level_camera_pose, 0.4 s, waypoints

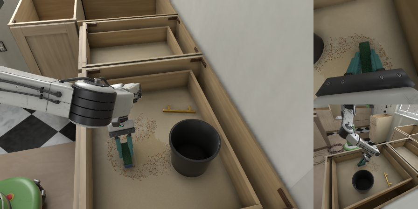R -102 746 452, 19 71 -68, -96 1 -27, 30. Camera 779, 1 73 69, 100 -2 0
R475686363519571432404501473030

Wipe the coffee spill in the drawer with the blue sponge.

R459687364518571432403500475021
